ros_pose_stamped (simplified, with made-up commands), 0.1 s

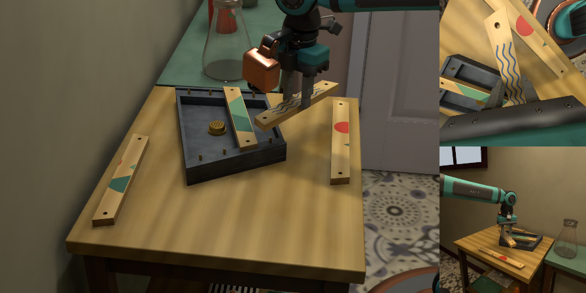R 464 1 105, 0 0 -100, -97 23 0, 35. Camera 24 991 679, 45 -71 -54, -85 -52 -2
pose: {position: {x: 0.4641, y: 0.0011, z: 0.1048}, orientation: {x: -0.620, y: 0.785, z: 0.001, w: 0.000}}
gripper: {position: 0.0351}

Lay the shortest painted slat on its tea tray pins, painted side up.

pose: {position: {x: 0.4720, y: 0.0005, z: 0.1048}, orientation: {x: -0.530, y: 0.848, z: -0.002, w: 0.002}}
gripper: {position: 0.0253}
